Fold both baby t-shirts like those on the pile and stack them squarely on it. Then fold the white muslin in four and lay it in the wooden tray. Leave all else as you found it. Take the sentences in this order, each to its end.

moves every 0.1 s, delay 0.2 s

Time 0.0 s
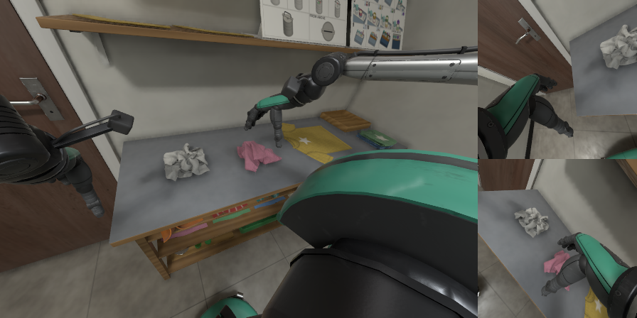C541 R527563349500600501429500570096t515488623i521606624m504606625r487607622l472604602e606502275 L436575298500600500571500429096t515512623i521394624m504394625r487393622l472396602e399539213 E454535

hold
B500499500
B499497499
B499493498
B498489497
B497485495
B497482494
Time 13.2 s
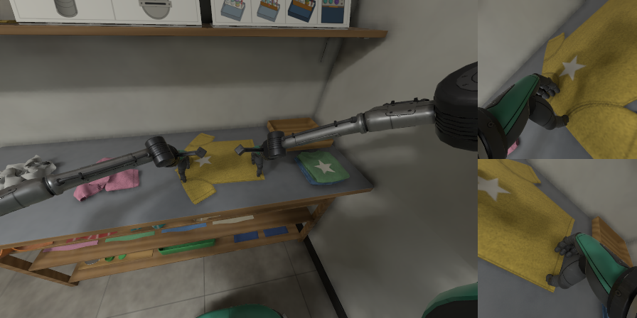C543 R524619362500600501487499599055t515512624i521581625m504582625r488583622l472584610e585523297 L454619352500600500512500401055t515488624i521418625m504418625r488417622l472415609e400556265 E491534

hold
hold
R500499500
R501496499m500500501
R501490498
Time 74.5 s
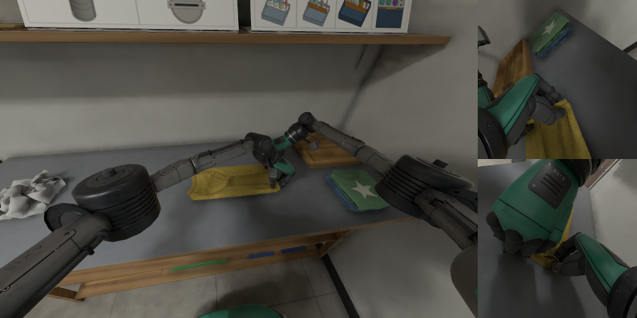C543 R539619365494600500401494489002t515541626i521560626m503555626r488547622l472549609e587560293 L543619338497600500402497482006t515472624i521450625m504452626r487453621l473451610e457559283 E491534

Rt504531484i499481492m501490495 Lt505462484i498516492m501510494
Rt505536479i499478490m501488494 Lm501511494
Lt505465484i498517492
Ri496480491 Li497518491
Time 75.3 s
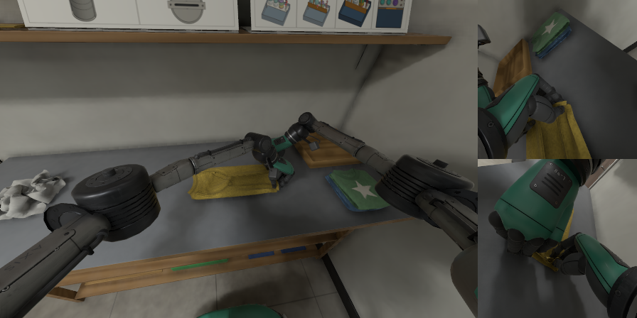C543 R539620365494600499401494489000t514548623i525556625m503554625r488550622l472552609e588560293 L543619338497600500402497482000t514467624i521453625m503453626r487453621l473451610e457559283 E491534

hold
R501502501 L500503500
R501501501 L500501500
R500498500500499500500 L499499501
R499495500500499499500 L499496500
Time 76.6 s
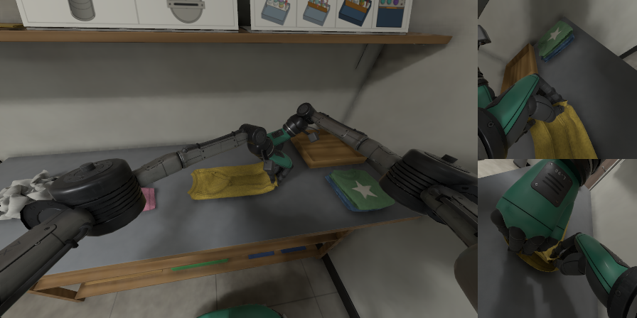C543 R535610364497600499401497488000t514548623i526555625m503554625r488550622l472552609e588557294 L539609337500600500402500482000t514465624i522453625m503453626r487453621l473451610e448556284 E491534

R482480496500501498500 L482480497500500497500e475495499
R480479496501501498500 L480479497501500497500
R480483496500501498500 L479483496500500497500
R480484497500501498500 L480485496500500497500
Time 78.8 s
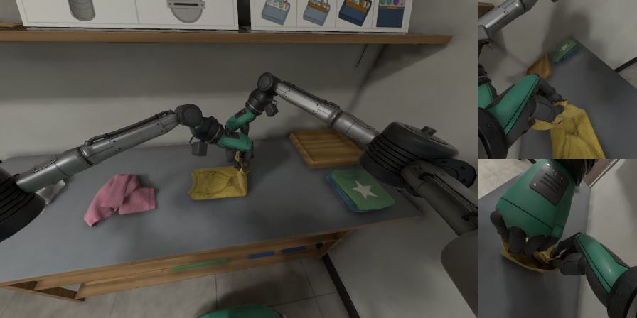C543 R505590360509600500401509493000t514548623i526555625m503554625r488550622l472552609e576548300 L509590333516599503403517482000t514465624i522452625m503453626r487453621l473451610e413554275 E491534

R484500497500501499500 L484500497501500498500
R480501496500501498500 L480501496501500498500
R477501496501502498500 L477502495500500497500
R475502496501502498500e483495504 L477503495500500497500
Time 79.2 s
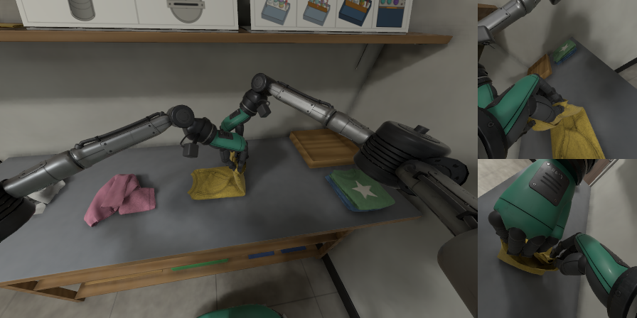C543 R499591359510599500401510494000t514548623i526555625m503554625r488550622l472552609e572548301 L504590332519598504403519482000t514465624i522452625m503453626r487453621l473451610e408555272 E491534

R476503497500502498500 L477503496501500497500
R477503497500502498500 L477504496501500497500
R478505496 L477505496500500497500
R477507496501501498500 L478507496500500497500
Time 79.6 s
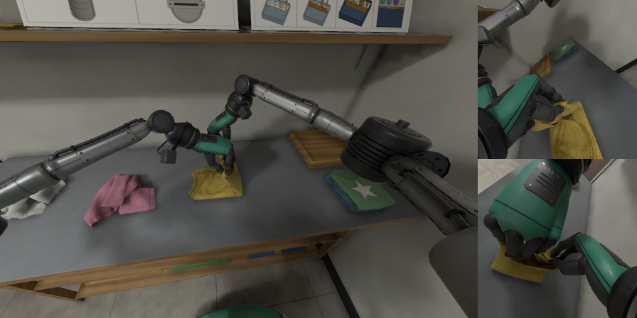C543 R489592357514599500401514497000t514548623i526555625m503554625r488550622l472552609e564546302 L494591330524597505405524482000t514465624i522452625m503453626r487453621l473451610e401558265 E491534

R478510496501502498500 L478510496500500497500e487503485
R478511496500502498500 L478512496500500497500
R480513497500502498500 L479513497500500497500
R482512497501502498500 L481513497501500497500
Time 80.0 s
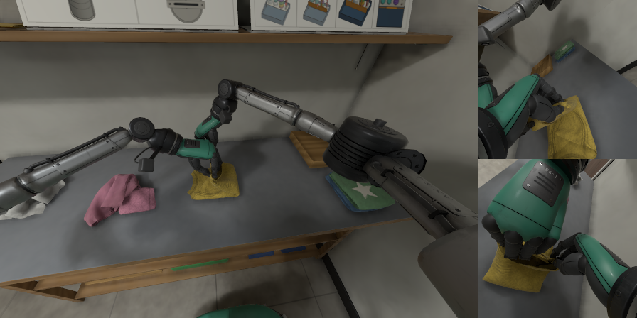C543 R480595356517599500401517500000t514548623i526555625m503554625r488550622l472552609e555547303 L484595329528596505406528482000t514464624i522452625m503453626r487453621l473451610e395560258 E491534

R484512497500502499500 L484513497501500497500
R486512498500502499500 L486512497500500497500
R487512499500502499500 L487511498500500497500
R488511498500502499500 L488512498501500497500
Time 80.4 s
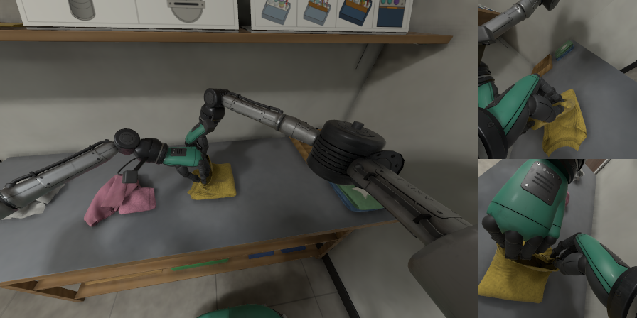C543 R472601355519598499402519503000t514548623i526555625m503554625r488550622l472552609e548549302 L477600327533594506407533483000t514464624i522452625m503453626r487453621l473451610e392563253 E491534

R489511498500502499500 L489511498501500497500
R490511498501502499500 L490511498500500497500t506465483
R492510499501501499500 L491512498500500498500
R494509499500501499500 L493510499501500498500
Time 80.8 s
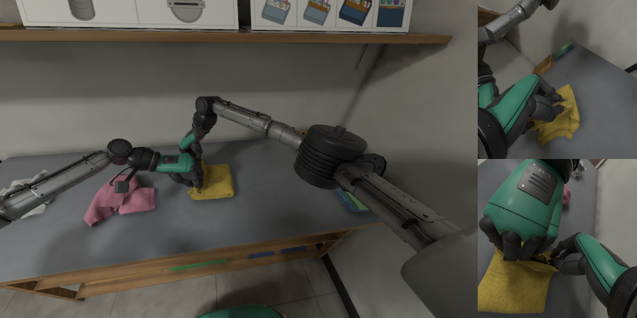C543 R467606354521598499402521506000t514548623i526555625m503554625r488550622l472552609e542550300 L472605327537593507409538483000t514464624i522452625m503453626r487453621l473451610e391566249 E491534

R495508499 L495508499
R496506499500501500500 L497506499500500499500
R499504500 L499504499
hold
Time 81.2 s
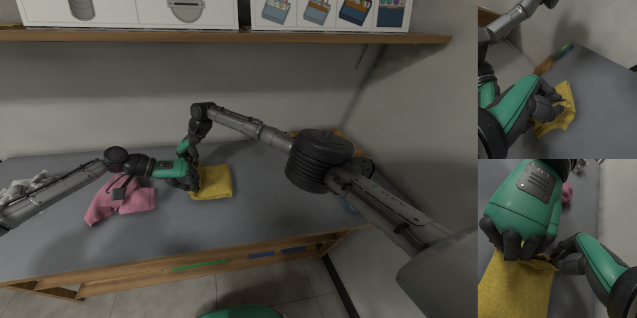C543 R464610354522597498403522507000t514548622i526555625m503554625r488550622l472552609e538551299 L469610326539592508410540483000t514464624i522452625m503453626r487453621l473451610e391568247 E491534

R500500500 L500500500
hold
hold
hold
hold
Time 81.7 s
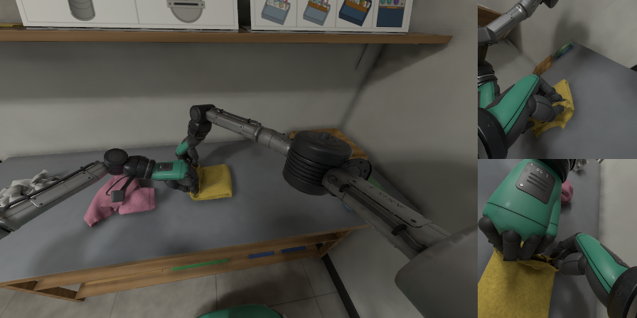C543 R464611354522597498403522508000t514548622i526555625m503554625r488550622l472552609e538552299 L469610326540591507410540483000t514464624i522452625m503453626r487453621l473451610e391568247 E491534

R499500499t505529483i494483493 L500501499500500499500
R499501499500501501500t505523487i494487494m502492496r500502500l500502500 L498502499t505470486i497515492m502507495r500497501l499497500
R498502499t502504497i495496498m501501499r500508500l500506500 L497502499t503487495i499501498m501496498r500492501l499493500
R498501500500501502500t501485501i496506500m501508500r500514501l500513500 L497502499t501503500i500487501m501488500r500488500l498484500
R497501500500501502500t501480502i498508500m501510500r500510500l500510500 L496502499t501508501i500485501m501485500r500485500l500487500
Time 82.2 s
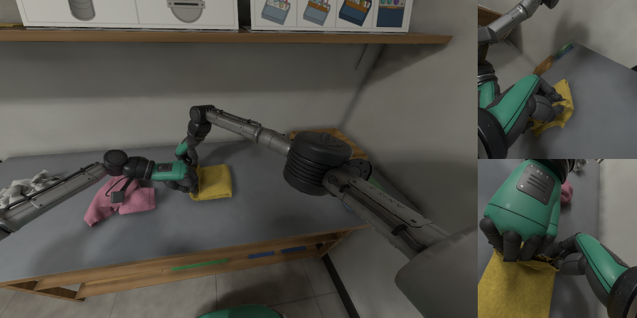C543 R464611353521598498403521508000t514549622i524557625m503555625r488552622l472554609e538552299 L468611326540591507410541483000t514463624i522451625m503451626r487450622l472449609e391568247 E491534

R497501499500501502500t501478502i497508500m501509500r500508500l500507500 L496501499t501511502i499484500m501485500l500492500
R496501499500501502500t500488501m500505500r500504499l501505500 L495501499i499492499m500492499r500493500l501494500
R496500499500502502500t500497500i499501500m500501500 L495501499t500503500i499498499m500498499
R495500499500502502500 L494501499i500501500m500501500
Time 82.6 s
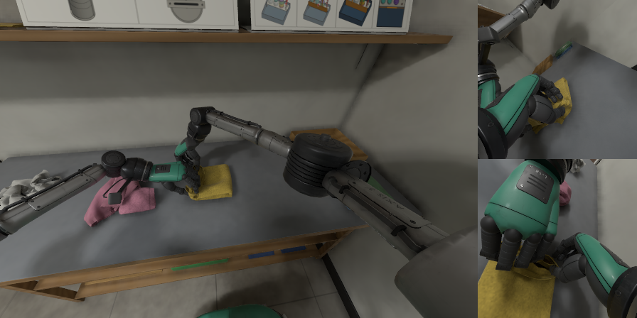C543 R462612353518598498402518510023t515527624i521565625m504566625r487564622l472565609e538553299 L466612326541591507410541483022t515471625i521434625m504434625r487436622l472436610e391568246 E491534

R494501499501502502500l500501500e499498501 L492501498t500499500
R492501498501502502500 L491501498
R490500498500503502500 L490501498
R490500498500503502500 L489501498e496496497
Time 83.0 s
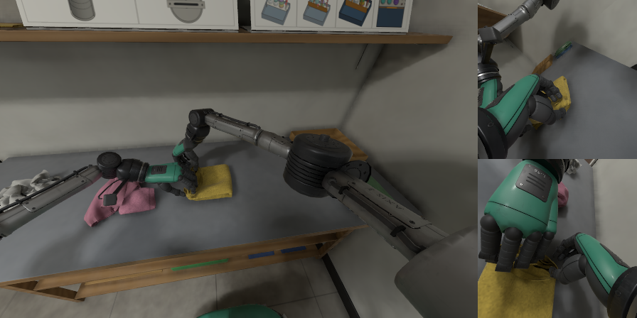C543 R459612353515599498402516513022t515528624i521565625m504565625r487565621l473567609e538553299 L463612325541591507410541483022t515471625i521435625m504435625r487435622l472433610e390568244 E491534

R490500498500503503500 L489500498
R493500499501503503500 L491500499
R495499499501504503500 L493499499
R497497499500503502500 L495497498500500501500
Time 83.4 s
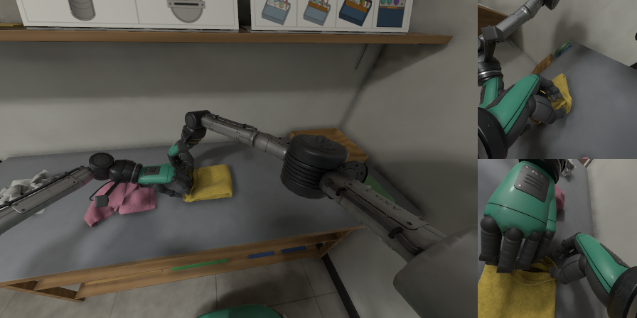C543 R455613352512599498402512518022t515528624i521565625m504565625r487565621l473567609e537553298 L458613325541591507411541483021t515471625i521435625m504435625r487435622l472433610e388567243 E491534

R498494499500503502500 L497494498500500502500
R499490499501503502500 L498490498500500504500
R500487500501503502500 L498487497499500505500
R500486500500503502500 L499485497499500506500
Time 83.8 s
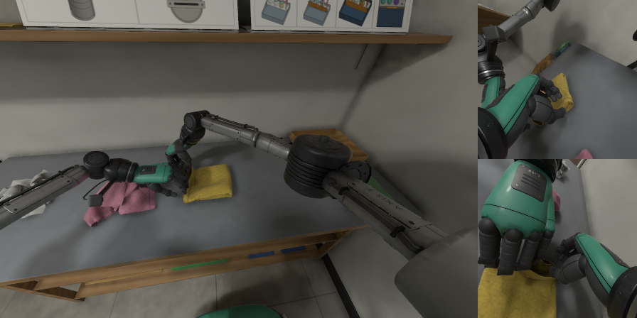C543 R454610352508600498403509523022t515528624i521565625m504565625r487565621l473567609e540553299 L457610324538592507409538483021t515471625i521435625m504435625r487435622l472433610e387565242 E491534

R500485500500503503500 L500485497499500506500
R503486500501504503500 L501485496499500505500
R506487501501504502500 L503486496499499505500
R510487502500504502500 L504486495498498506500
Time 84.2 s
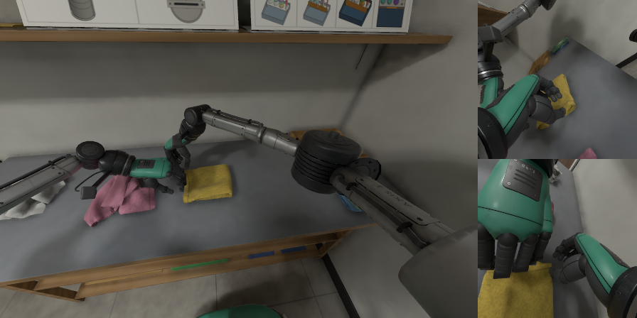C543 R454604352504600499404505528022t515528624i521565625m504565625r487565621l473567609e544551301 L456604323530595506406530482021t515471625i521435625m504435625r487435622l472433610e385561242 E491534

R513486503500504502500 L505485495498498506500
R517486504501505502500e523492504 L506486494499498506500
R518487504501505502500 L506487494499497506500
R512491502 L504491497e498491501
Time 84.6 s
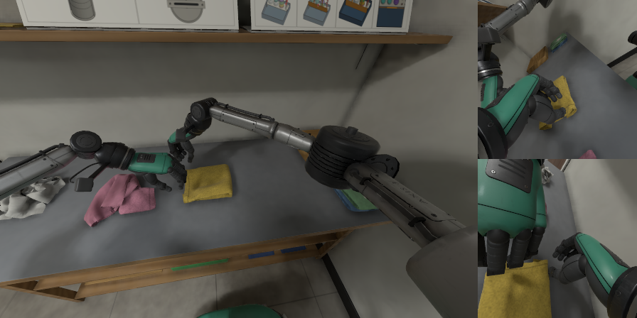C543 R459598353501600500406501534022t515528624i521565625m504565625r487565621l473567609e552549302 L458599320521598505405521479021t515471625i521435625m504435625r487435622l472433610e384557242 E491534

L501496499
hold
hold
R502499500500503500500t500496500i500504500m500504500r500504500l500504500 L499499498500498500500
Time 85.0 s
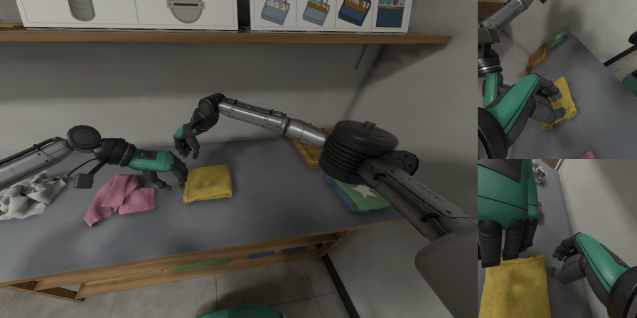C543 R462596354500600500407500536022t515528624i521565625m504565625r487565621l473567609e556548302 L458597319518598504404518477021t515471625i521435625m504435625r487435622l472433610e384555243 E491534

R506498499500505500500t500491500i500510500m500510500r500510500l500510500 L497498496500497501500
R510498498500508500500t500490500i500511500m500511500r500511500l500511500 L495497494499495501500
R512498499500510500500 L493496492499493501500
R514497498500513500500 L491495490500491501500
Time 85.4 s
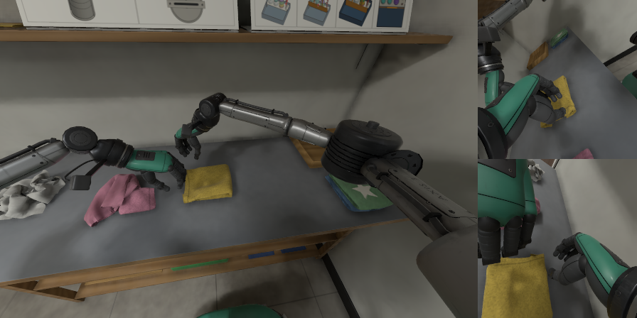C543 R464596354500600500410500543037t515521624i521573625m504573625r487573621l473576610e559548303 L457596318517598505405517473021t515471625i521435625m504435625r487435622l472433610e382554240 E491534

R516496497500515500500 L490494489500491501500
R518496497500516500500 L489495488499490501500
R517497498500517500500 L489495488499490501500
R516498498500517500500 L490495489499490502500
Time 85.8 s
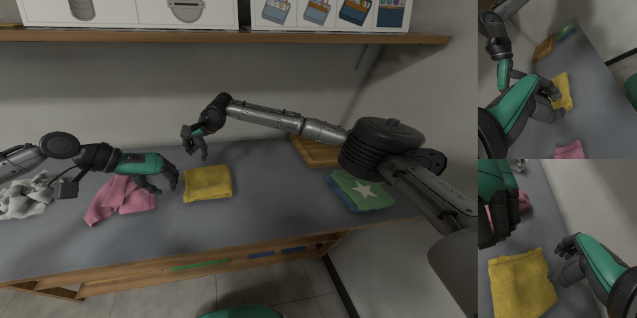C543 R471595353500600500421500561043t515518624i521576625m504577625r487577621l473579609e567546302 L453594314515599506410516460021t515471625i521435625m504435625r487435622l472433610e379550232 E491534

R516498498500516500500 L490495490499491502500
R516498497499516500500e510494499 L490496490499491501500
R515498498499516500500 L490496490499491501500
R513498498500516499500 L491496490499491501500
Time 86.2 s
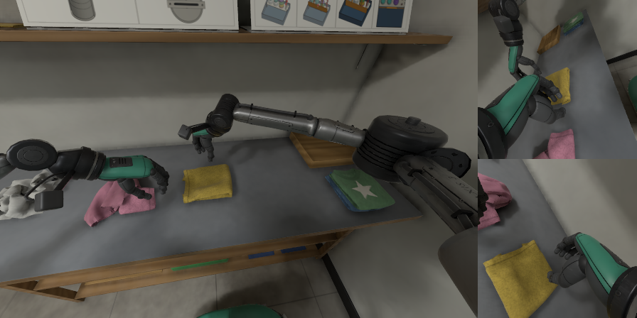C543 R478594352499600500438500579043t515518624i521576625m504577625r487577621l473579609e573544301 L448592309511599507416513447021t515471625i521435625m504435625r487435622l472433610e376546224 E491534

R513499497500516499500 L491496492499491501500
R512499497500516500500 L492496492499492501500
R512499498500517500500 L492496492499493501500
R511499498500517499500 L493497493499493501500
